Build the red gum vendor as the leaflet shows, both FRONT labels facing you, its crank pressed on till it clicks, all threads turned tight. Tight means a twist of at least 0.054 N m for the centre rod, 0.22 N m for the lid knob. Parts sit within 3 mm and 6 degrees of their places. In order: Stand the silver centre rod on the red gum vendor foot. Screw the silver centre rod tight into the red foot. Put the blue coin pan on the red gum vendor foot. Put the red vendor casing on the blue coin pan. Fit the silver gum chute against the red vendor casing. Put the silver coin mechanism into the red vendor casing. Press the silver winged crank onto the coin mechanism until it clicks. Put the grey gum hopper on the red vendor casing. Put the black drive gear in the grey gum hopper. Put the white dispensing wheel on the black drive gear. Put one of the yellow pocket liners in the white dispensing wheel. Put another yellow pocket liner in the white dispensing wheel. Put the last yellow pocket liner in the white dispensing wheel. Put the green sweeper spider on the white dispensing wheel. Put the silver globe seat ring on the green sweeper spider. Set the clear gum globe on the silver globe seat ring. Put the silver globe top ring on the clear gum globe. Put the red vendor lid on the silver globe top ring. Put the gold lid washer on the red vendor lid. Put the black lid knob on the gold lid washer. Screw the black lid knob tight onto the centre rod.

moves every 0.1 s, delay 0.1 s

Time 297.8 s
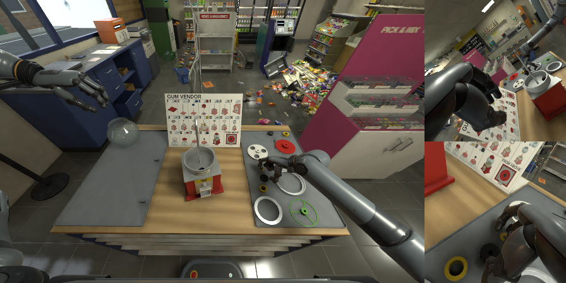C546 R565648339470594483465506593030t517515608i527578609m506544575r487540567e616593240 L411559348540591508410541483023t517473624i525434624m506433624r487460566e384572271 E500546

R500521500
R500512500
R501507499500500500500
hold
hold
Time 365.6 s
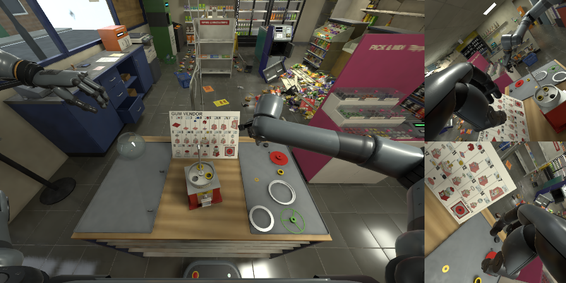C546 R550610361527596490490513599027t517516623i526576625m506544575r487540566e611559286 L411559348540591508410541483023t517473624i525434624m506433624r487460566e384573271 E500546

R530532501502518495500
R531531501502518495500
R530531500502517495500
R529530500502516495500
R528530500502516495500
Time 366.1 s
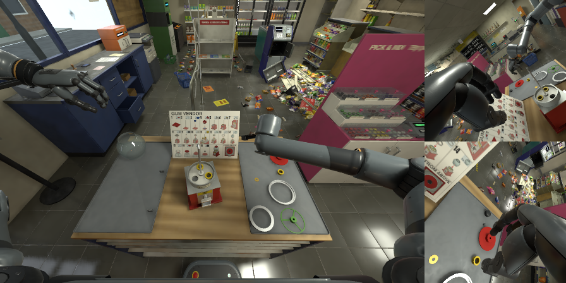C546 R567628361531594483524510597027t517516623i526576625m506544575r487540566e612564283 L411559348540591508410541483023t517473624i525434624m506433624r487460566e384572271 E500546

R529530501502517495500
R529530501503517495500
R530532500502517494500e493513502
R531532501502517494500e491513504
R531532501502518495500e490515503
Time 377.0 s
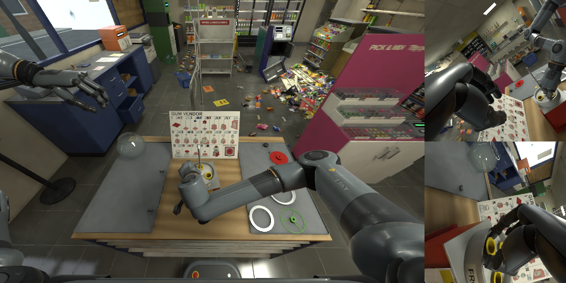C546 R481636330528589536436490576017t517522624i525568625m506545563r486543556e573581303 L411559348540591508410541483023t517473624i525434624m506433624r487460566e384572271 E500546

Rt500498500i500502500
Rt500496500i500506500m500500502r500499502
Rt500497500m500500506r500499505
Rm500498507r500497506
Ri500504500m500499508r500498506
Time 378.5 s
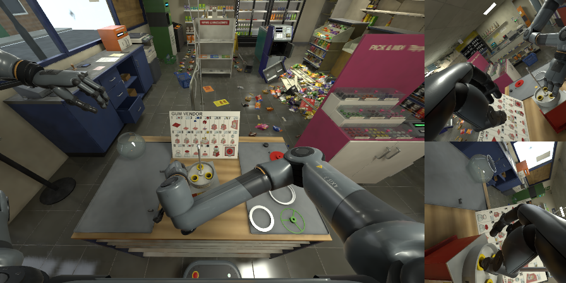C546 R471625321528589536436490576024t517518624i526574625m506544575r487540566e564580305 L411559348540591508410541483023t517473624i525434624m506433624r487460566e384573271 E500546

R499499498
R501500500
hold
L500500500
R502501498499500499500
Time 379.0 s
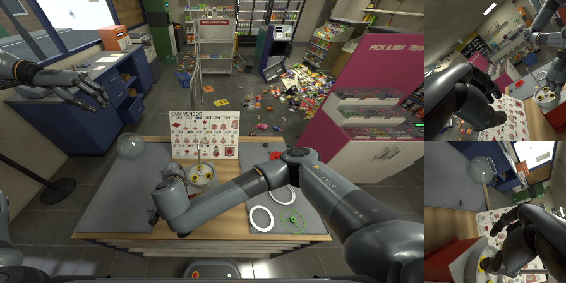C546 R470624320528589536436490576024t517518624i526574625m506544575r487540566e561580305 L411559348540591508410541483023t517473624i525434624m506433624r487460566e383572271 E500546

R506503495497500498500t500502500i500498500
R513506492494500496500t501505499i500496499m500500499
R519509489491500495500t500502500i500498500m500499500
R524512485489500493500t500504499i500496499m500500499e515501498
R528515482487500492500t500499501i500501501m500500501
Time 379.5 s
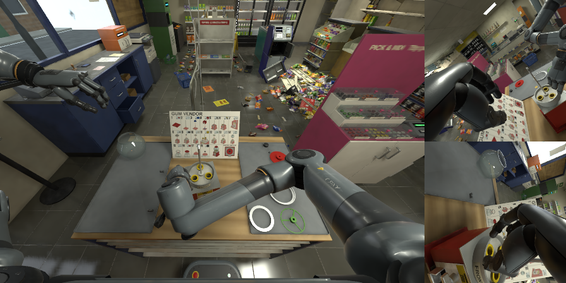C546 R477627316534590526435502576020t517521623i526571625m506544575r487540566e564581304 L411559348540591508410541483023t517473624i525434624m506433624r487460566e384572271 E500546

R531516480485499492500
R532516479484498492500
R534516479484498493500
R537517479483498494500
R538518481482497496500e535497486
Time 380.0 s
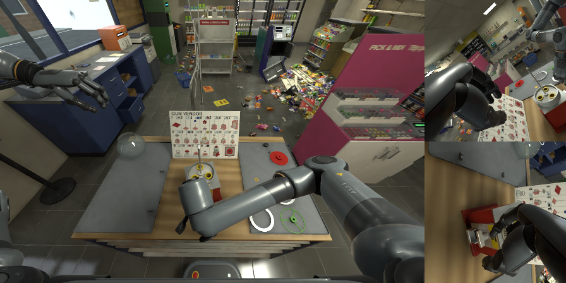C546 R495636303546589501435532569021t517520624i526572625m506544575r487540566e577583300 L411559348540591508410541483023t517473624i525434624m506433624r487460566e384572271 E500546

R538518484482497498500
R539517488483496500500
R539517490483496501500
R541517490484496502500
R542516491485496504500
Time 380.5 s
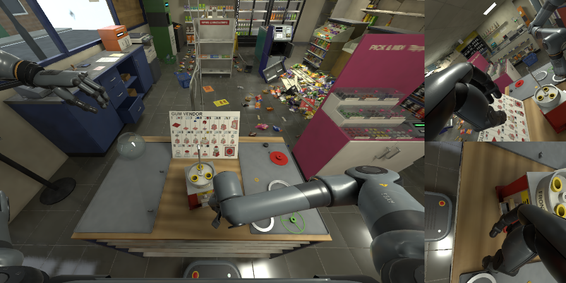C546 R516646295548584476431553550021t517520624i526572625m506544575r487540566e598580290 L411559348540591508410541483023t517473624i525434624m506433624r487460566e384573271 E500546

R544516491485495506500
R546516490485495508500
R547516490487496509500
R547515490489497510500
R548513490491497512500
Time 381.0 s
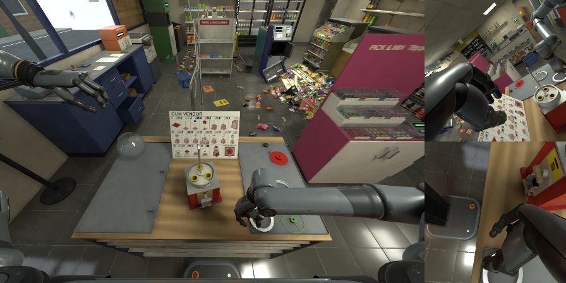C546 R541655289539582458420553529021t517520624i526572625m506544575r487540566e617569273 L411559348540591508410541483023t517473624i525434624m506433624r487460566e384573271 E500546

R548512491493496513500
R550511495496497514500
R551510500498497514500
R550508507500497514500
R547506513503498513500
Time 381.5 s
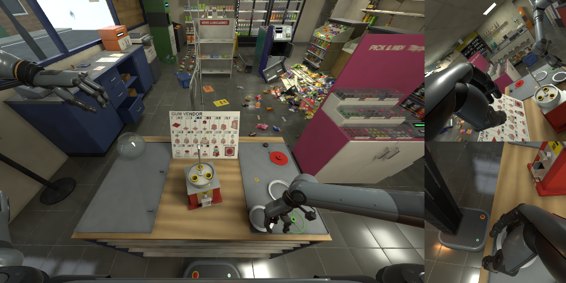C546 R568661287520586454408532520021t517520624i526572625m506544575r487540566e626555258 L411559348540591508410541483023t517473624i525434624m506433624r487460566e384573271 E500546

R545505518505498512500
R543503521506498511500
R536502521506498509500e500501502
R529501517506498507500
R520500512505499505500
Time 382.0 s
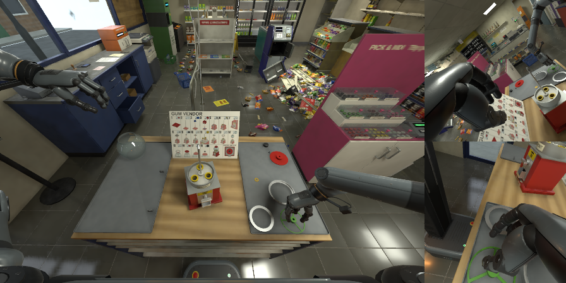C546 R590663297503593464403511520021t517520624i526572625m506544575r487540566e627552255 L411559348540591508410541483023t517473624i525434624m506433624r487460566e384572271 E500546

R511500507
R505501503501500501500
R501500501
hold
hold
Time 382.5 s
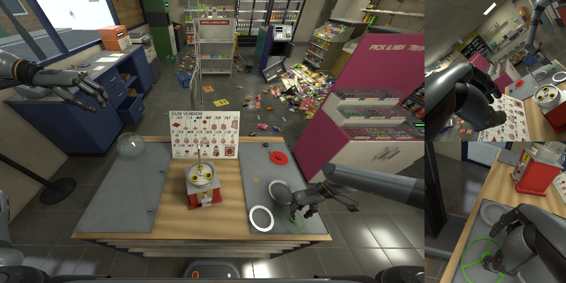C546 R595663300499595468402506520021t517520624i526572625m506544575r487540566e627553255 L411559348540591508410541483023t517473624i525434624m506433624r487460566e384572271 E500546

R500506500
R501513501500499500500
R501522502
R501527502
R501525501
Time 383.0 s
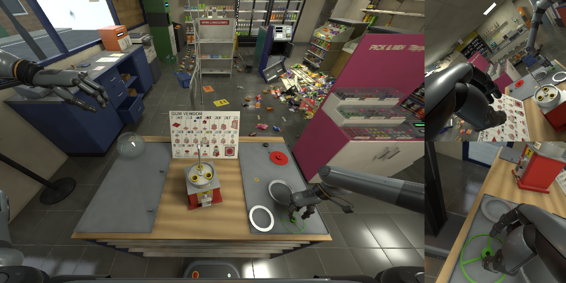C546 R595671301500595467402506519021t517520624i526572625m506544575r487540566e626558257 L411559348540591508410541483023t517473624i525434624m506433624r487460566e384572271 E500546

R500520500
R500513500
R500506500
R500502500
hold
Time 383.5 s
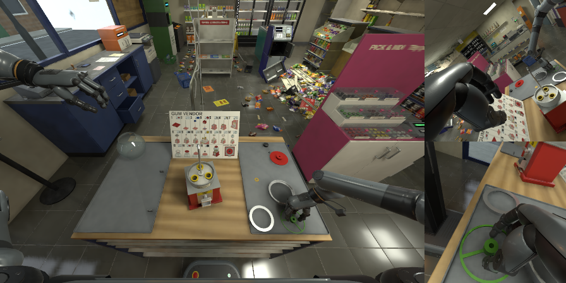C546 R595679301500595467402506519021t517520624i526572625m506544575r487540566e624565259 L411559348540591508410541483023t517473624i525434624m506433624r487460566e384572271 E500546

hold
Rt500504500i500496500
Rt500507500i500493500
hold
Rt500506500i500493500
Rt500505500i500493500
Rt500502499i500496499m500500499
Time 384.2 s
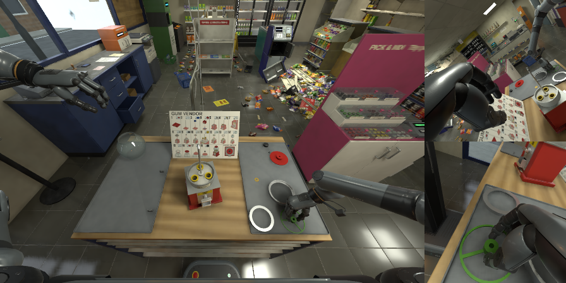C546 R595679301500595468402506519012t517526624i525566626m506544575r487540566e624565259 L411559348540591508410541483023t517473624i525434624m506433624r487460566e384572271 E500546

Rt500506498i499493497m500500498r500500499
Rt501510497i499490496m500500497r500500497
Rt501512497i499490497m500500497
Ri499490497m500500497r500500497
Rt502511497m500500497r500500497
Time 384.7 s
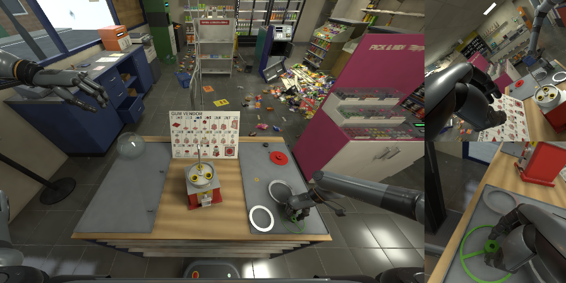C546 R595679301500595468402506519010t516528623i525564625m506544573r487540564e624565259 L411559348540591508410541483023t517473624i525434624m506433624r487460566e384572271 E500546

Ri499489497m500500497r500500497
Rm500500497r500500497
hold
R500497500t503510498m500500497r500501497
R500493500
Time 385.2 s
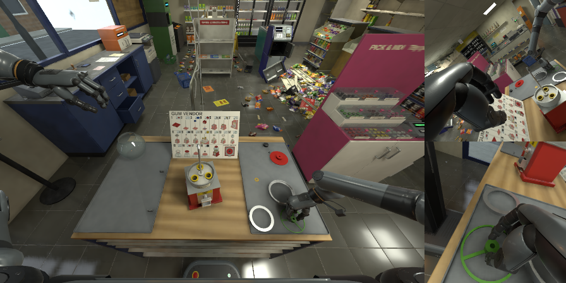C546 R595679301500595468402506519009t516528623i525564625m506544568r487540560e624565259 L411559348540591508410541483023t517473624i525434624m506433624r487460566e384572271 E500546

R500486500
R500480500m500500497r500501499
R500480500e503483497
R500484500
R500492500m500501499r500501499
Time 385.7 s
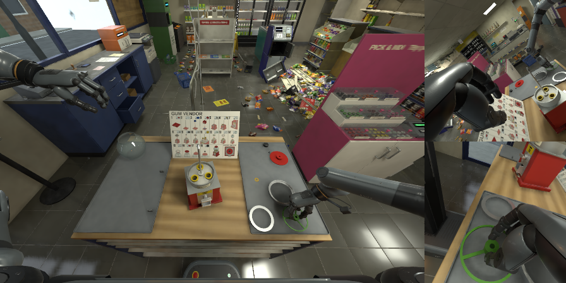C546 R595671301500595468402506519010t516528623i525564625m506544564r487542557e626559257 L411559348540591508410541483023t517473624i525434624m506433624r487460566e384572271 E500546

hold
hold
R496497501
R492493504499500500500
R485487508499501501500
